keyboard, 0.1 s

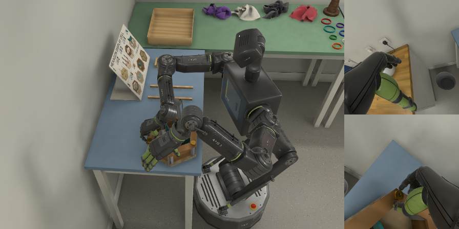R -151 1244 947, 0 100 0, -100 0 9, 18, tips 15 23 124, 15 67 125, 7 45 69, -10 41 63, -21 40 56. L -64 921 617, 1 100 0, 97 -1 26, 96, tips 15 12 123, 21 -106 124, 4 -106 125, -13 -107 122, -28 -104 102. Base. Camera 2207, -2 75 67, 100 3 0

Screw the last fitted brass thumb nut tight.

R> thumb 0 -1 0 index 0 2 0 little 0 0 1
